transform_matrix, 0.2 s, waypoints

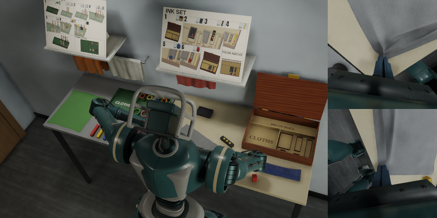R 230 3 20, 25 15 -96, 96 -13 23, 2. L 284 195 15, 8 -3 -100, -82 -57 -5, 3. Base. Camera -568 -419 1512, 56 36 -75, 39 -91 -15
right matrix: 0.086 0.965 0.248 0.230 0.980 -0.127 0.154 0.003 0.180 0.230 -0.956 0.020; gripper: 0.002
left matrix: 0.569 -0.818 0.080 0.284 -0.819 -0.573 -0.028 0.195 0.069 -0.050 -0.996 0.015; gripper: 0.003
base: 0.000 0.000 0.000

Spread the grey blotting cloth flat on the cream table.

right matrix: 0.091 0.966 0.240 0.229 0.984 -0.125 0.130 -0.001 0.155 0.225 -0.962 0.018; gripper: 0.000
left matrix: 0.573 -0.815 0.083 0.286 -0.818 -0.576 -0.008 0.200 0.054 -0.063 -0.997 0.015; gripper: 0.005
